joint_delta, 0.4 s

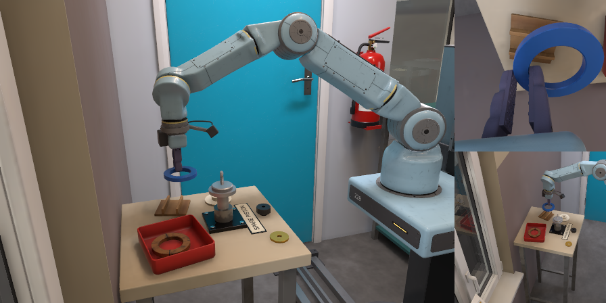R joints 17 49 20 69 -38 76 -21, 692 -71 116, 1 0 -100, -7 100 0, 15. Torso joints 513. Camera 774 805 442, -22 -92 -32, -97 25 -4

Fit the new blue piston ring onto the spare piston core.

R480388514629527482558485
